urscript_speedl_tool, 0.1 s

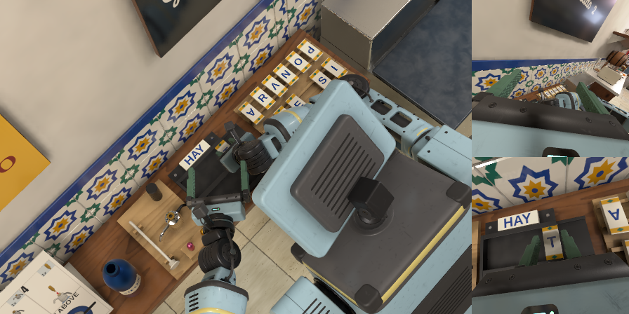R -245 1844 739, -46 77 44, 68 -1 73, 42. L -217 1482 540, -5 12 99, 99 -10 6, 110. Base. Camera 1887, -11 93 36, 99 12 0

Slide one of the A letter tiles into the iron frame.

speedl(in_tool([0.022, 0.076, -0.032, 0.23, -0.99, -0.80]), a=5) # right
rq_move(158) # right
speedl(in_tool([0.000, 0.000, 0.000, 0.00, 0.00, 0.00]), a=5) # left
rq_move(0) # left
set_base([0.000, 0.000, 0.00])
